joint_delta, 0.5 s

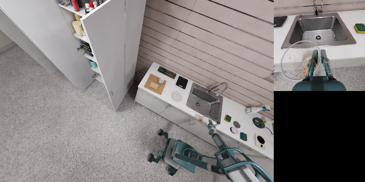R joints 2 -5 138 2 -17 -2, 491 -15 585, 90 -4 -44, -4 -100 1, 7. Base. Camera -198 834 1721, 44 12 -89, 48 -87 12

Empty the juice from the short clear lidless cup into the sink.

R503515485499498501493
